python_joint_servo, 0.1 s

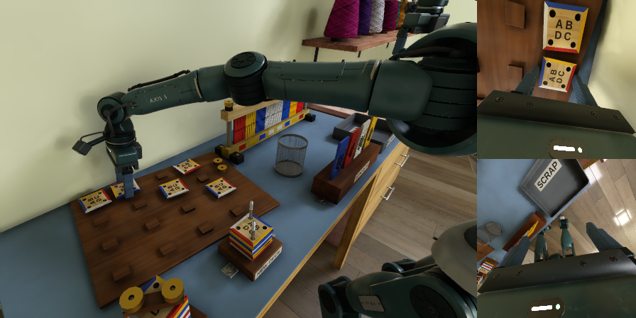R joints 113 35 -86 104 -67 102 -108, 400 -116 302, 0 0 -100, 0 -100 0, 110. L joints 87 40 117 34 -115 -68 40, 378 737 29, -5 13 -99, 94 33 0, 65. Torso joints 410. Base. Camera -196 607 439, 81 -25 -53, -29 -96 2
right.servo_j([1.979, 0.605, -1.496, 1.811, -1.165, 1.779, -1.878])
right.gripper.move(0.110)
left.servo_j([1.512, 0.691, 2.042, 0.591, -2.007, -1.186, 0.696])
left.gripper.move(0.065)
torso.move(0.410)
base.move(0.000, 0.000, 0.000)

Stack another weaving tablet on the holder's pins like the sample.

left.gripper.move(0.053)
